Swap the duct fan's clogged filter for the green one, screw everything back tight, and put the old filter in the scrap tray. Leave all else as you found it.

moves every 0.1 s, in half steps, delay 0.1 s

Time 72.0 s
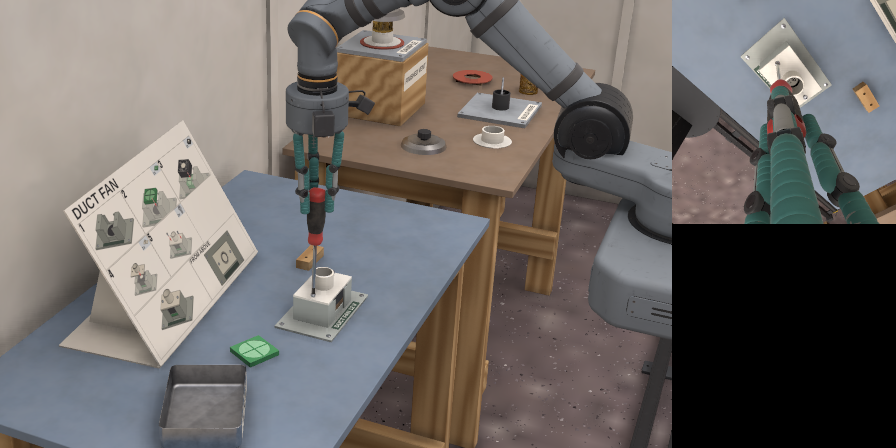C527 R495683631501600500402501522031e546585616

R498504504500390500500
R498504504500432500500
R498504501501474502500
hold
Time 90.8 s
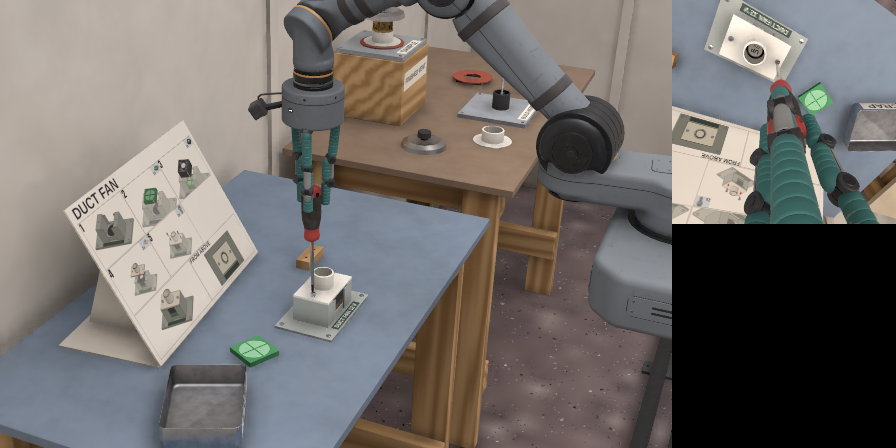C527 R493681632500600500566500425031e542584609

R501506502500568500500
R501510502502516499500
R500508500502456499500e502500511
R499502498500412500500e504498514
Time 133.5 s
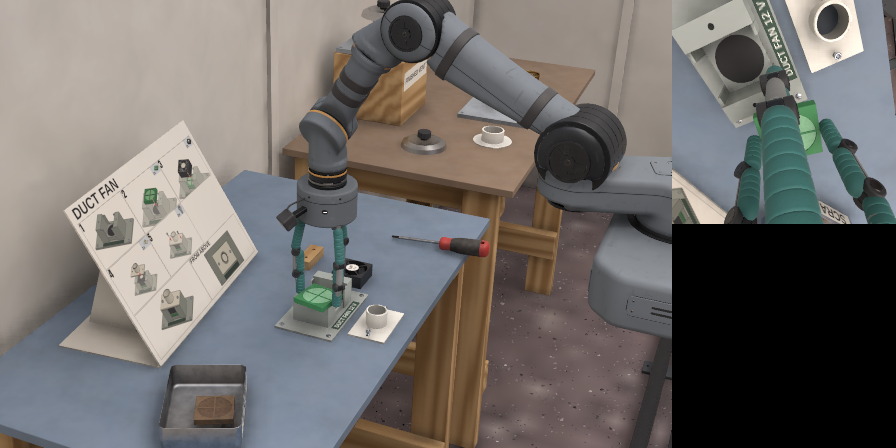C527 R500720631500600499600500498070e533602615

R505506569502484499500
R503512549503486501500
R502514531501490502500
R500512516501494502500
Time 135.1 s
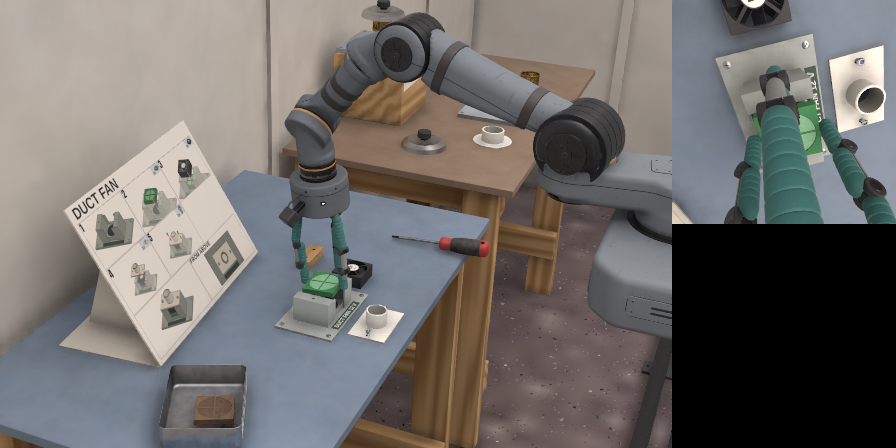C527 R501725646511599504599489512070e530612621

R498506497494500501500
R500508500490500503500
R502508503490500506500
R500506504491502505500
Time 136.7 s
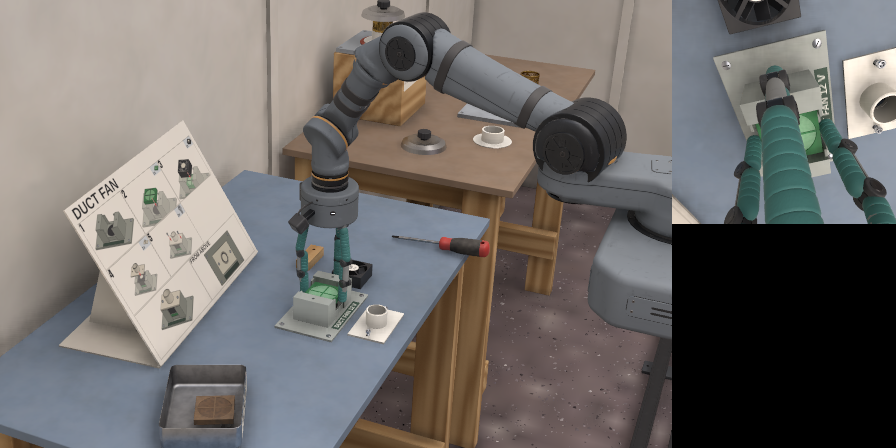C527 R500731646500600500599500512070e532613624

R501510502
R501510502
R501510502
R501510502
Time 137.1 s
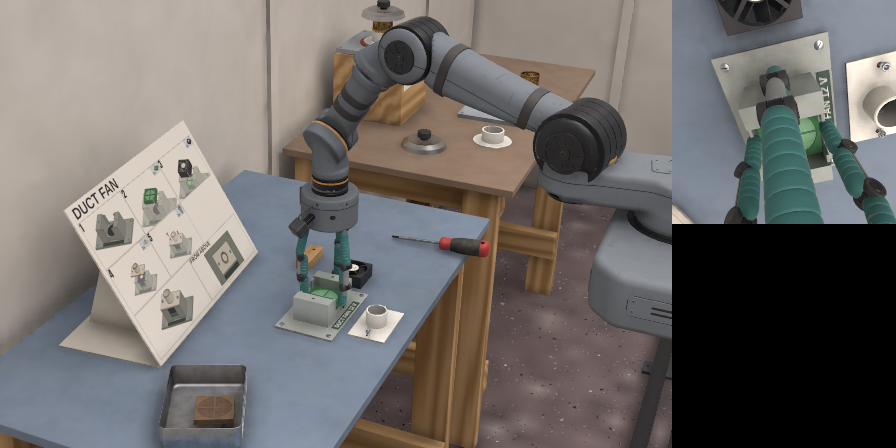C527 R500734646500600500599500512070e532614625

R501510502
R501510502
hold
R501506502
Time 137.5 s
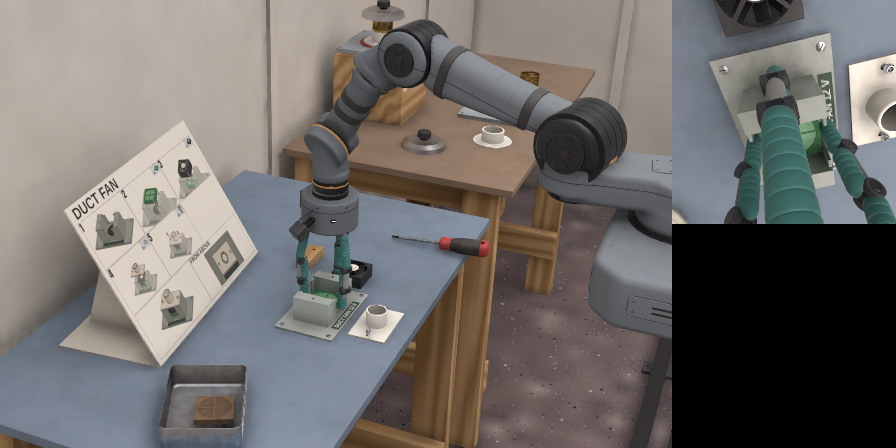C527 R500735646500600500599500512070e532616625

hold
hold
R498502501500500500500
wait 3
R500500500
hold
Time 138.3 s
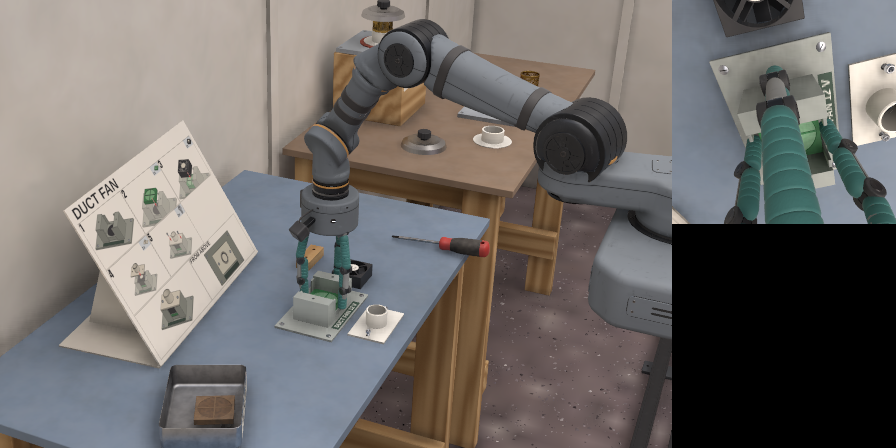C527 R500735646500600500599500512070e532616625

hold
hold
R500500500500500500512
hold
hold
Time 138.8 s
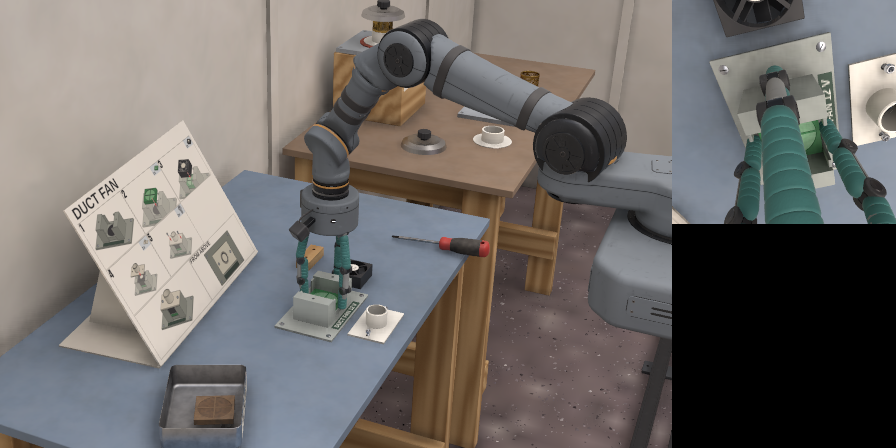C527 R500735646500600500599500512070e532616625

hold
hold
hold
hold
hold
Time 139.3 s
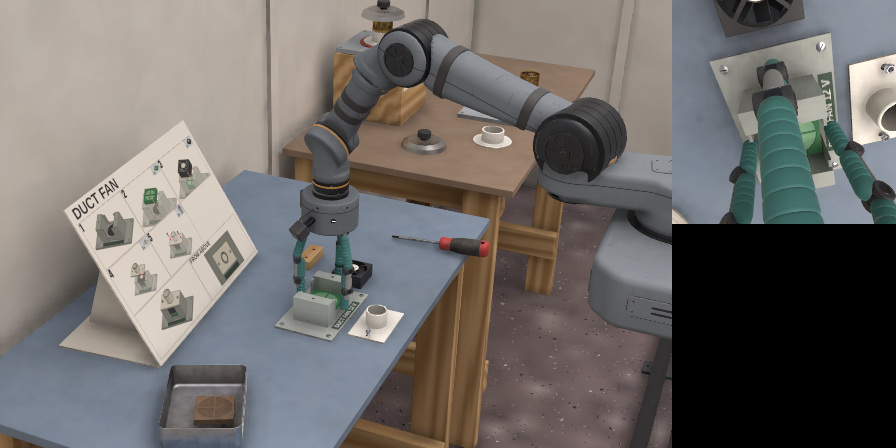C527 R500735646500600500599500512082e532616625

R500498500
R500494500
R501482502
R502470499501500497500
R502458499
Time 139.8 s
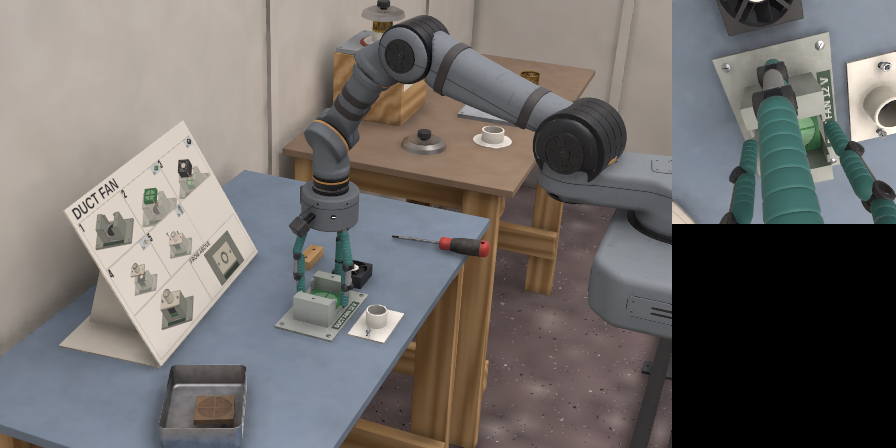C527 R500732646500600500599500512082e532614625

R501450502500500500504
R504448511
R511452523
R520462542
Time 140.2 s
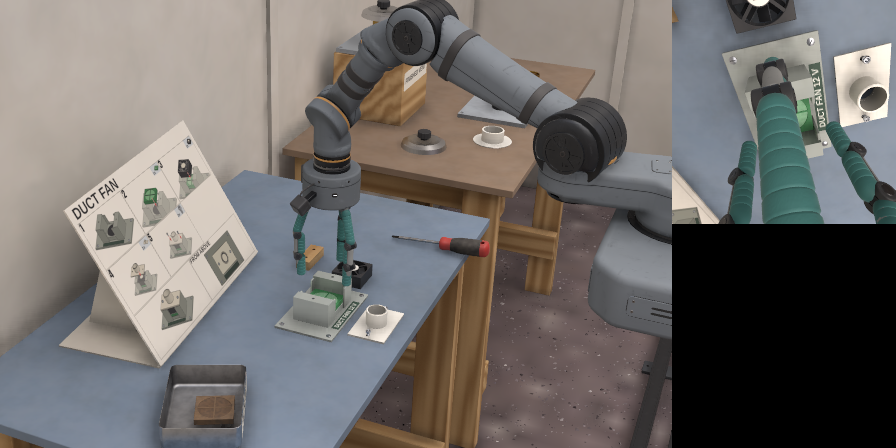C527 R501722648500600500599500512086e535606624

R528474560
R536492577
R541510585
R537528578
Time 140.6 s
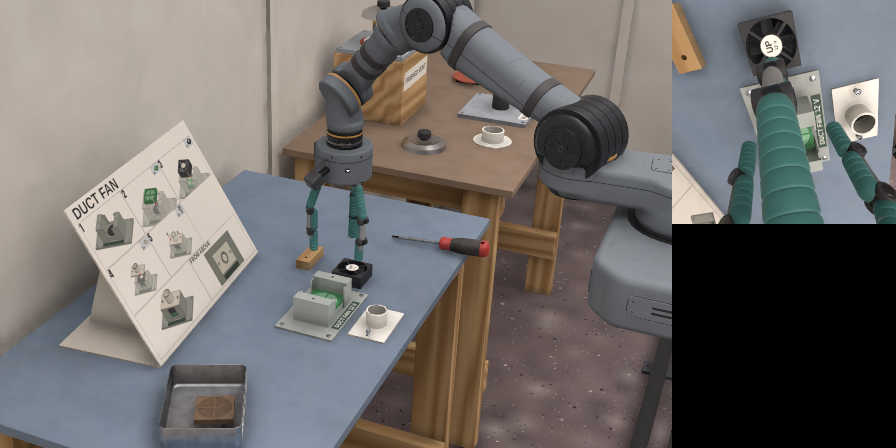C527 R508718664500600500599500512086e542606634

R530540568
R521548548502500499500
R515548533
R508542518
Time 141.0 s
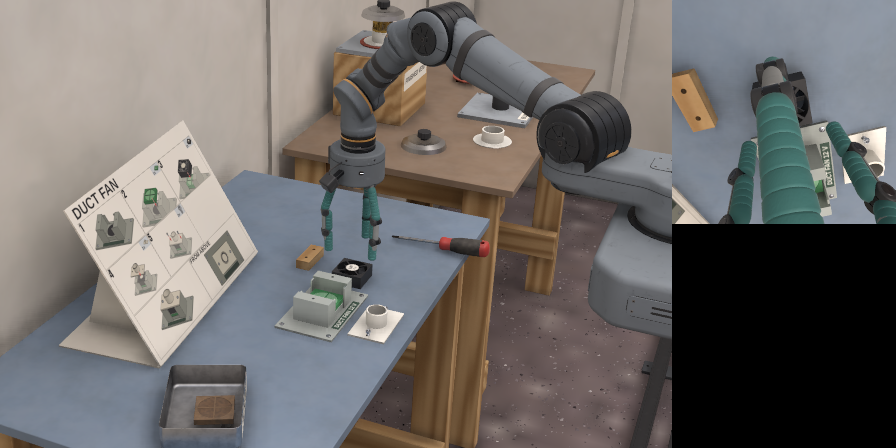C527 R513726674501600500599499512086e544613642

R505532509
R502520503
R499512503
R500506500500502500500
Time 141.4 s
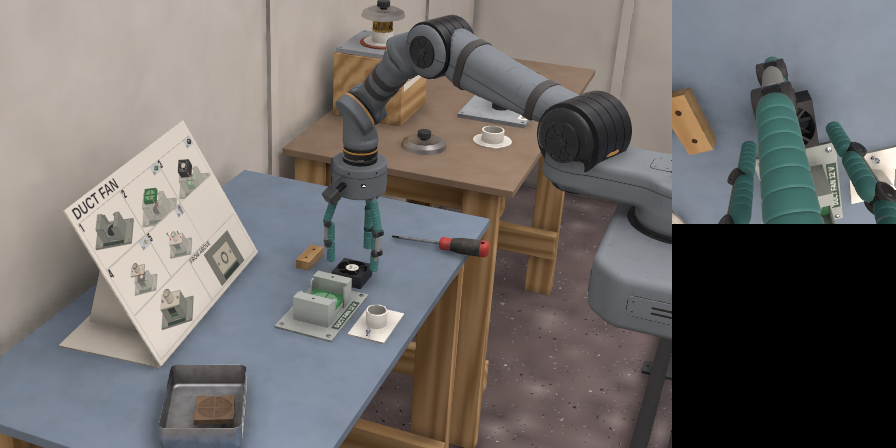C527 R514732676501600500599499512086e544619645

hold
hold
R499504498
R497510499
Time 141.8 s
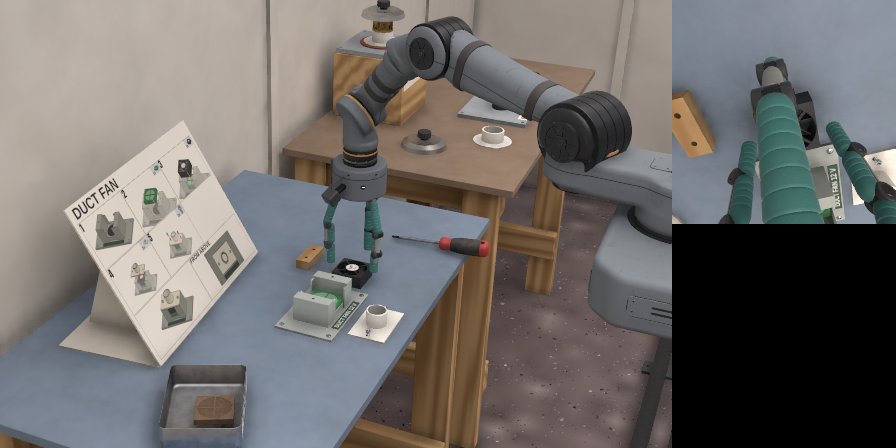C527 R514733676501600500599499511086e544620645

R497518499
R498524501501500502500
R500522500
R500514500
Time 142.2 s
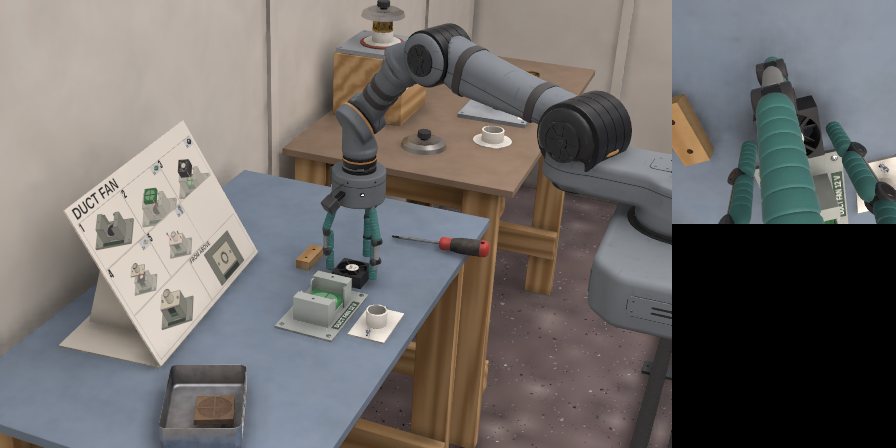C527 R513737676500600500599500511086e543622645

R500508500
hold
hold
R500498500500500500475
hold
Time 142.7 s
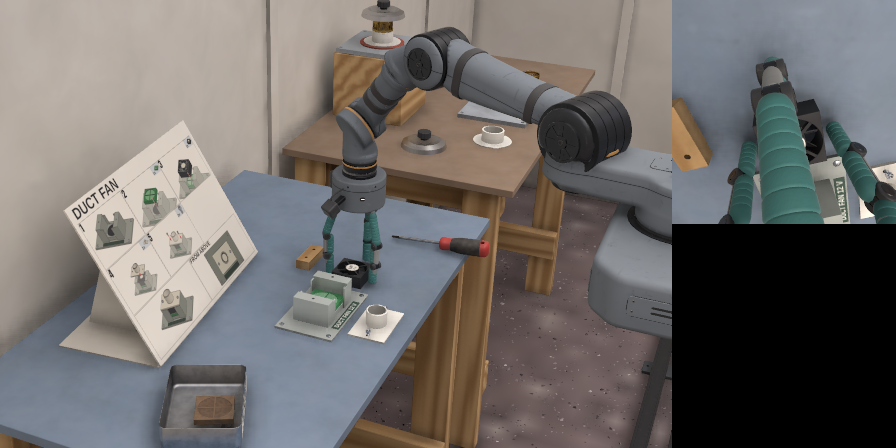C527 R513739676500600500599500511086e543624645

R500500500
hold
hold
hold
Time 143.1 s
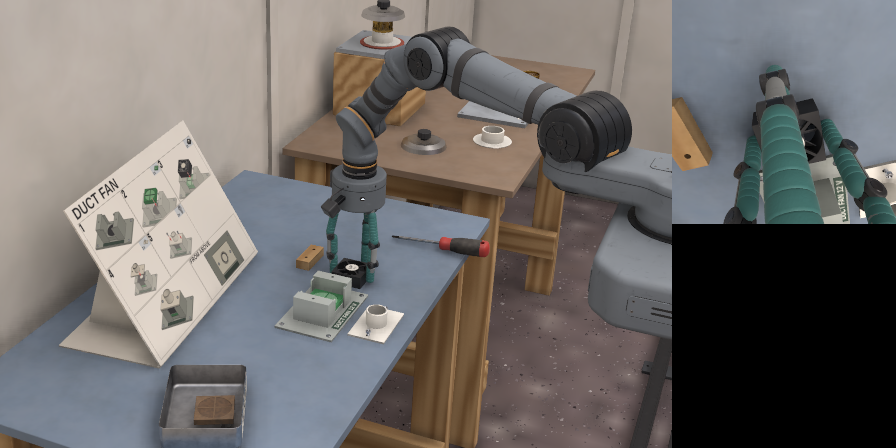C527 R513738676500600500599500511070e543624645

hold
hold
R500492500
R499482498
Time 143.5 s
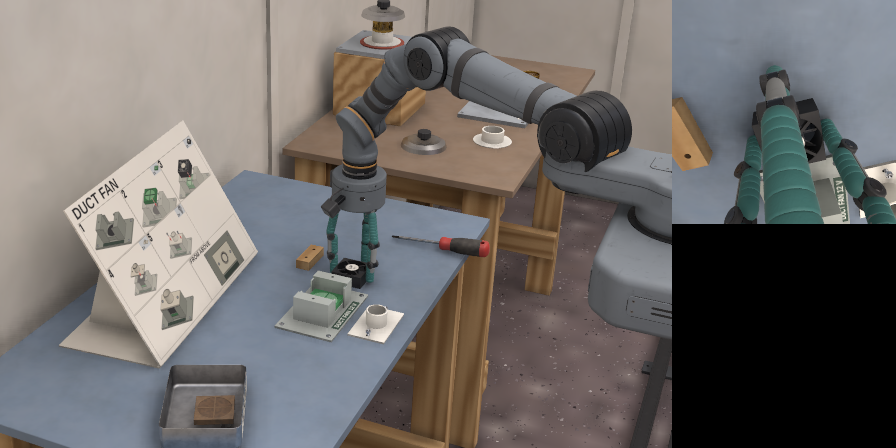C527 R513738676500600500599500511070e543624645

R497460490
R490442478
R479432457
R470436437499498498500
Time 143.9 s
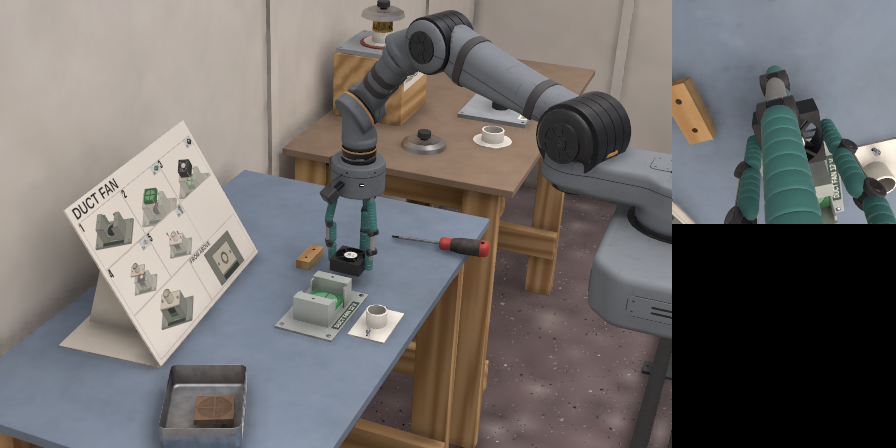C527 R512729673499600501599501511070e543616643

R463450422
R462466416
R465484421
R470496432
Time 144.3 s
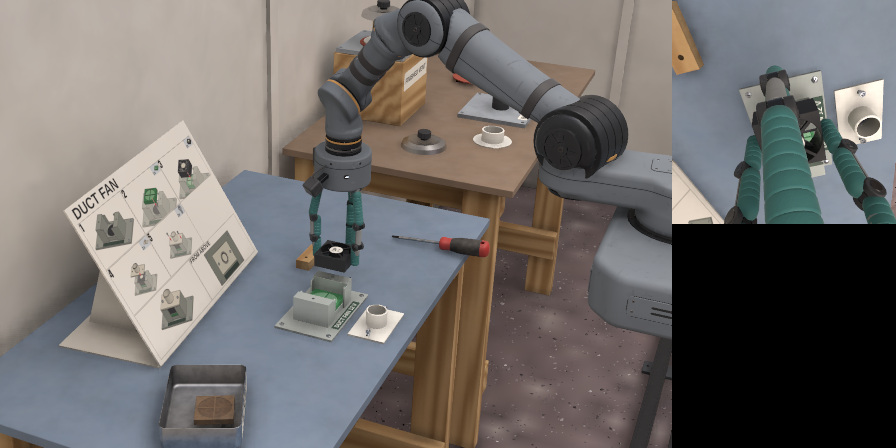C527 R505719656500600501599500512070e539605631

R475508450
R483514466
R492516482
R496512493
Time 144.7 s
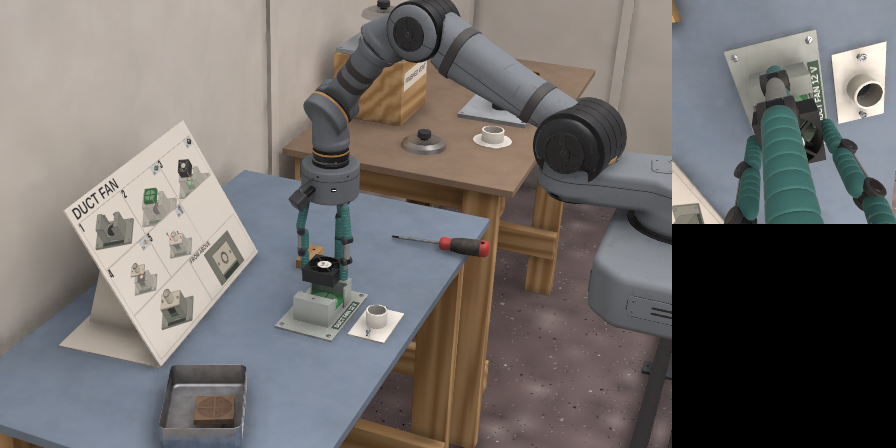C527 R500721646500600501599499512070e535605623

hold
hold
hold
hold
R502504499503500489500
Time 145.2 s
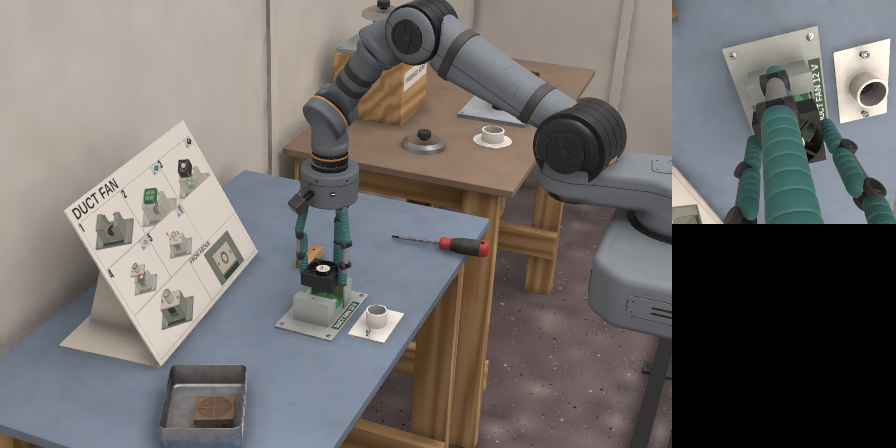C527 R500722646500600500599500512070e534606623

R503510498507502480500
R501512497507502484500
R499510498
R499506498
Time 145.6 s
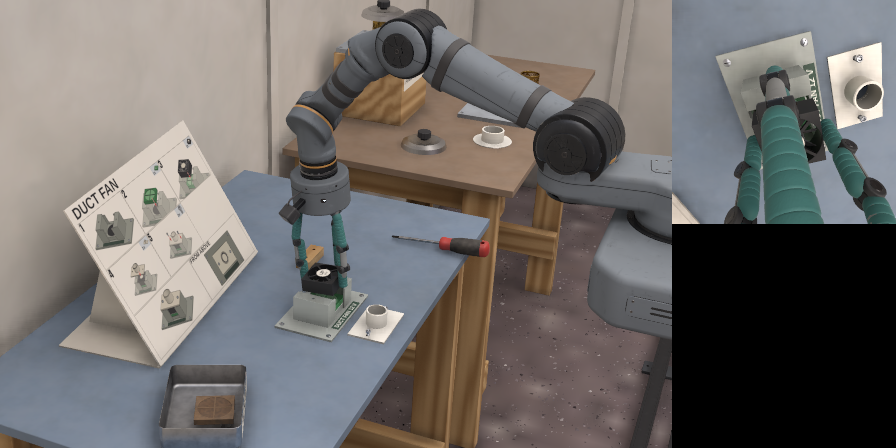C527 R500724646510599504599490511070e531610621

R500502496
R498504497495500503500
R500506500490500503500
R499508503489500504500
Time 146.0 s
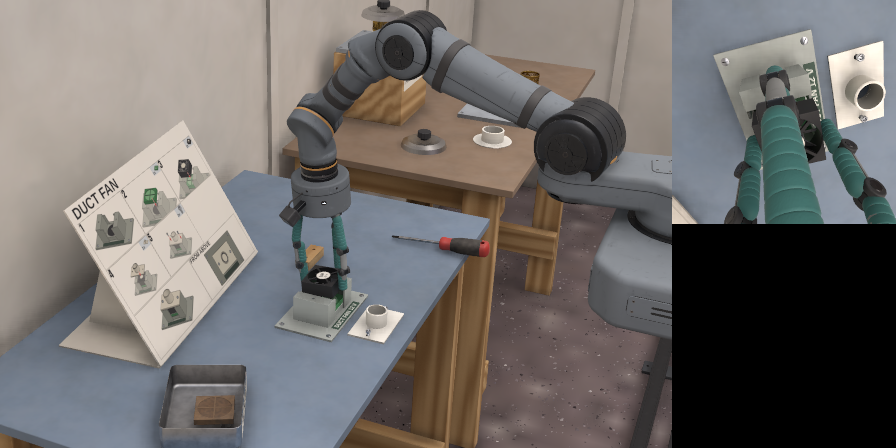C527 R500725645509600502599491511070e531611621

R499508503493500504500
R497506502497500502500
R495504503498500501500
R497504502499500503500
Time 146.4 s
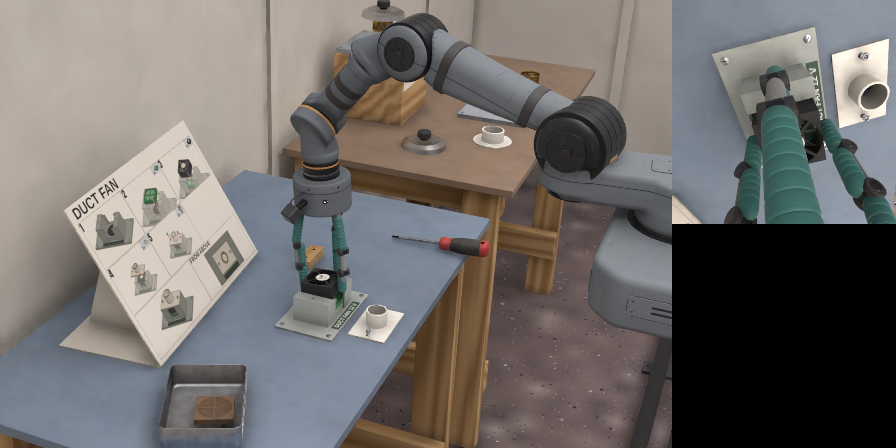C527 R500727646507600497599493512070e532613624

R500506500501500506500
R502506499505500509500
R503506498506500510500
R503508498
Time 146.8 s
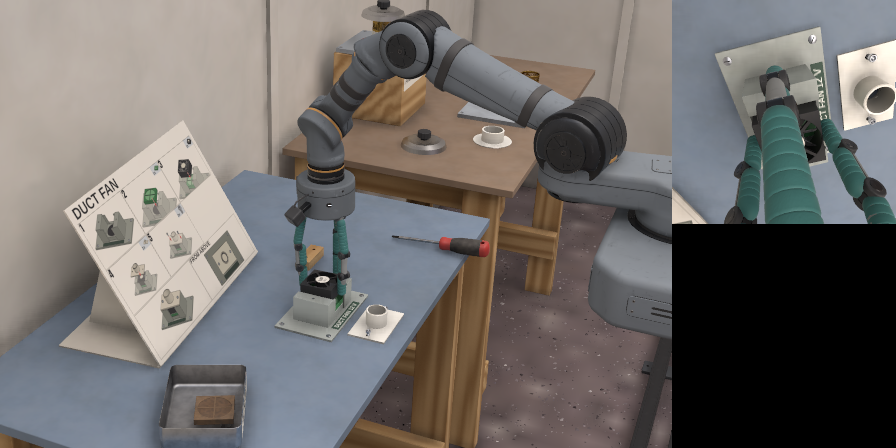C527 R500728646502600499599498512070e532612624

R503510501499500503500
R500510500
R500508500
R500508500
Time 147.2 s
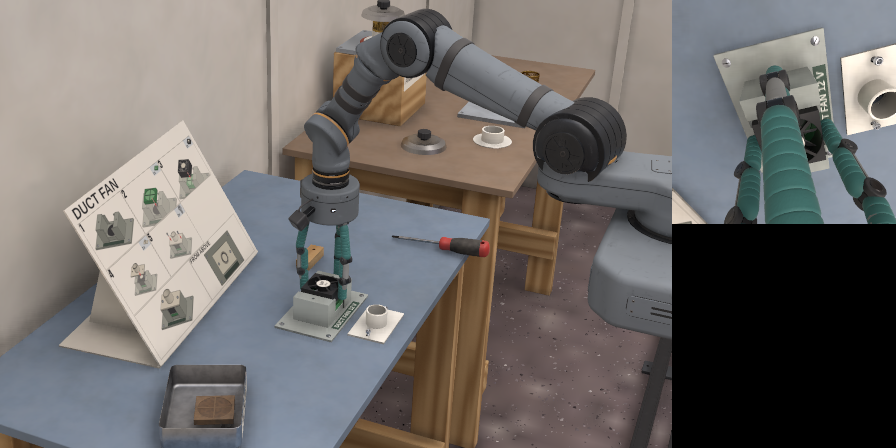C527 R500730646500600499599500511070e533611624

R500508500
R500508500
R500508500
R500506500
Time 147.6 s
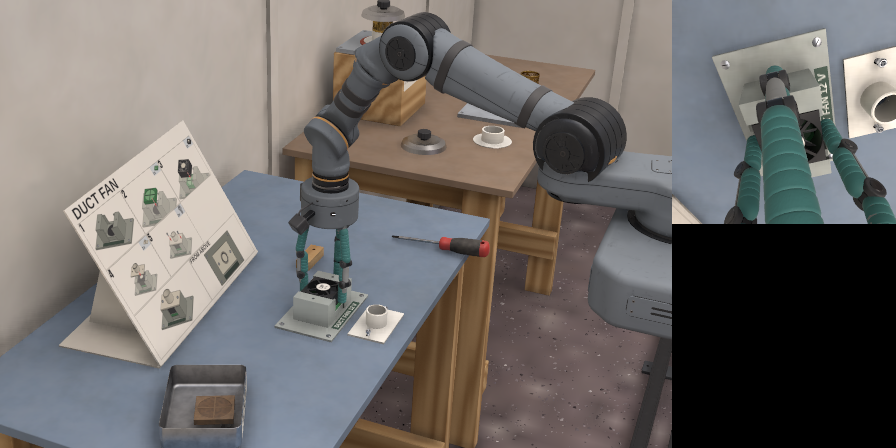C527 R500732646500600499599500512070e532613625

hold
hold
R500500500
hold
hold
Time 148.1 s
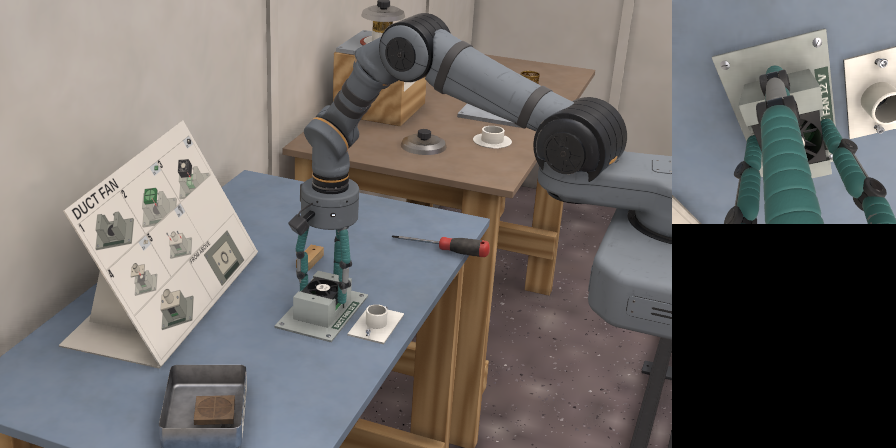C527 R500732646500600500599500512070e532613625

hold
R500502500500500500512
hold
hold
hold
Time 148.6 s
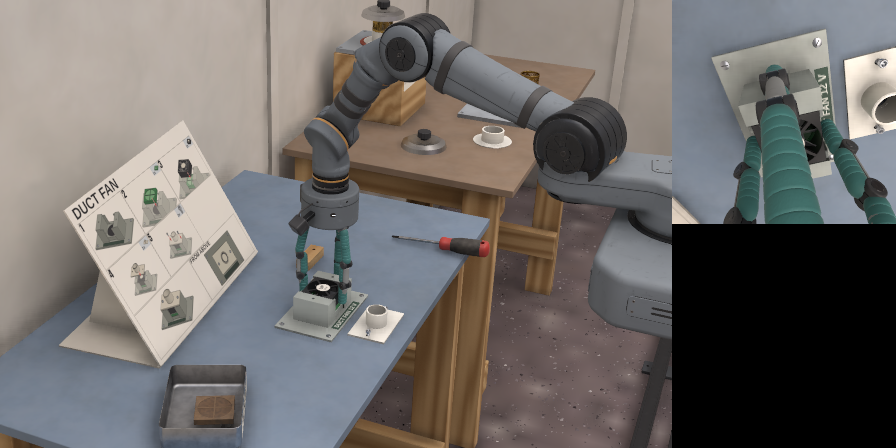C527 R500732646500600500599500512074e532613625

hold
hold
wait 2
R500496500
R500490500502500499500
